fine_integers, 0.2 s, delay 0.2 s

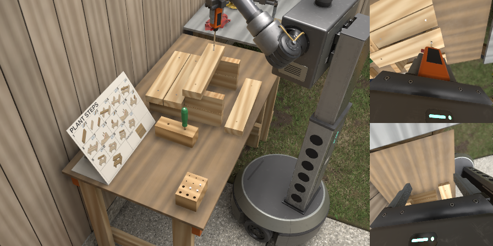R 426 -288 314, 1 0 -100, -97 -22 -1, 106. L 517 16 391, 1 0 -100, -24 -97 -1, 42. Base. Camera -385 1438 1338, 44 -57 -70, -79 -61 0
42642,-28840,31422,-24532,19566,-68,10566,51678,1558,39136,-31135,3822,-100,4174,0,0,0

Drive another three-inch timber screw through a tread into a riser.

43000,-28867,31280,-24549,19580,-19,10566,51792,1590,37165,-31124,4007,73,2572,2,0,2
